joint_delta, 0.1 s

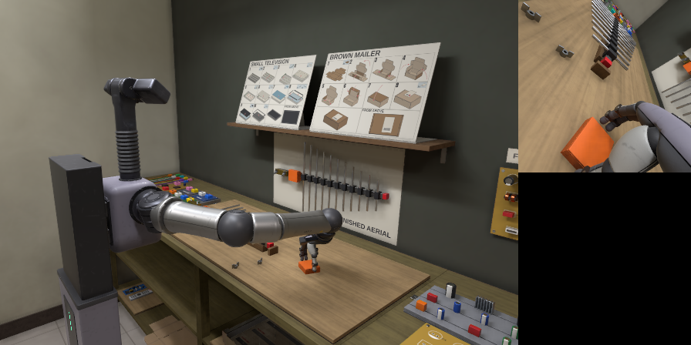R joints 107 79 65 74 -48 -75 -81, 460 -394 36, 0 0 -100, 37 93 0, 63, tips 13 2 105, 20 77 105, 6 77 105, -8 34 55. Torso joints 679. Base. Camera -334 -1104 572, 62 75 -22, 77 -64 0

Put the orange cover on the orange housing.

R494499496500503509494501t500500500i500500500m500500500r500500499
